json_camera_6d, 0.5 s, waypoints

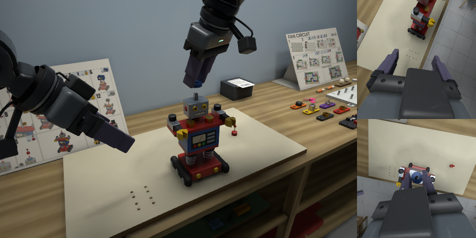R 39 -95 508, -25 70 67, 68 -37 64, 31. L -123 24 399, 52 47 72, 65 33 -68, 90. Base. Camera 430, -4 -88 -47
{"right": {"position": [0.039, -0.095, 0.508], "rotation": [-0.694, -0.613, 0.379, 0.675, -0.370, 0.638], "gripper": 0.031}, "left": {"position": [-0.123, 0.024, 0.399], "rotation": [0.556, -0.821, 0.132, 0.651, 0.331, -0.684], "gripper": 0.090}, "base": [0.000, 0.000, 0.000]}

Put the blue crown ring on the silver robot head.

{"right": {"position": [0.038, -0.087, 0.503], "rotation": [-0.703, -0.606, 0.372, 0.665, -0.375, 0.646], "gripper": 0.022}, "left": {"position": [-0.123, 0.024, 0.399], "rotation": [0.556, -0.821, 0.132, 0.651, 0.331, -0.683], "gripper": 0.090}, "base": [0.000, 0.000, 0.000]}
